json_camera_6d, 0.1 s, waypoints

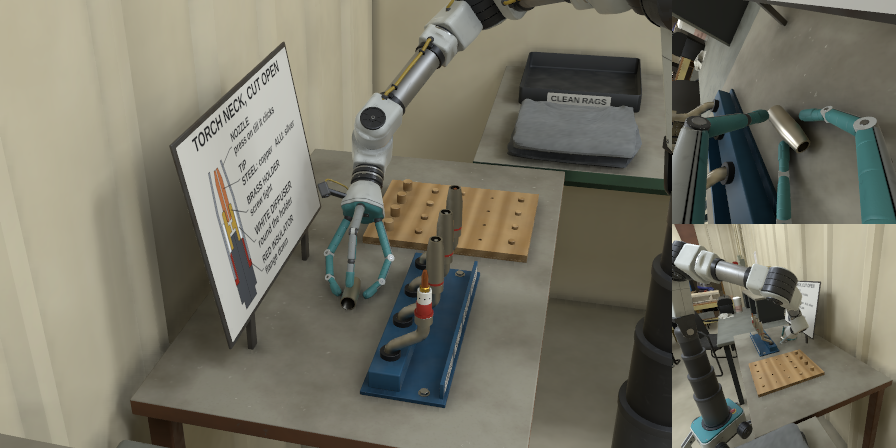R 28 112 1561, -14 89 -43, 13 45 89, 45, tips 0 -29 200, 25 14 199, -25 14 200. Base. Camera 869, -2 -88 -48
{"arm": {"position": [0.028, 0.112, 1.561], "rotation": [-0.982, -0.071, 0.176, 0.126, 0.446, 0.886], "gripper": 0.045, "thumb": [0.000, -0.029, 0.200], "index": [0.025, 0.014, 0.199], "middle": [-0.025, 0.014, 0.200]}, "base": [0.000, 0.000, 0.000]}

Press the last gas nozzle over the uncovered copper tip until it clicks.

{"arm": {"position": [0.027, 0.113, 1.562], "rotation": [-0.981, -0.069, 0.182, 0.133, 0.444, 0.886], "gripper": 0.012, "thumb": [0.000, -0.013, 0.195], "index": [0.007, 0.004, 0.194], "middle": [-0.006, 0.003, 0.194]}, "base": [0.000, 0.000, 0.000]}
